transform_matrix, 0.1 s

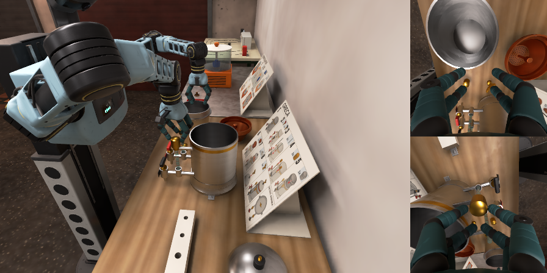R 331 -15 223, 3 12 -99, -96 27 0, 32, tips 19 -25 130, 19 24 131, -19 11 127, -19 -10 126. L 363 321 201, 0 0 -100, 100 -1 0, 44, tips 19 30 131, 19 -30 131, -19 -30 131, -19 30 131. Base. Camera 492 -646 634, -9 83 -55, 100 10 -2
right matrix: -0.267 -0.963 0.031 0.331 -0.956 0.269 0.119 -0.015 -0.123 0.003 -0.992 0.223; gripper: 0.032; thumb: 0.019 -0.025 0.130; index: 0.019 0.024 0.131; middle: -0.019 0.011 0.127; ring: -0.019 -0.010 0.126
left matrix: 0.009 1.000 0.003 0.363 1.000 -0.009 -0.005 0.321 -0.005 0.003 -1.000 0.201; gripper: 0.044; thumb: 0.019 0.030 0.131; index: 0.019 -0.030 0.131; middle: -0.019 -0.030 0.131; ring: -0.019 0.030 0.131
base: 0.000 0.000 0.000

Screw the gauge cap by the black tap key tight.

right matrix: 0.330 -0.943 -0.040 0.320 -0.936 -0.333 0.115 -0.016 -0.122 -0.001 -0.993 0.223; gripper: 0.031; thumb: 0.019 -0.024 0.130; middle: -0.019 0.021 0.130; ring: -0.019 -0.021 0.130
left matrix: 0.010 1.000 0.004 0.363 1.000 -0.009 -0.004 0.321 -0.004 0.004 -1.000 0.201; thumb: 0.019 0.030 0.132
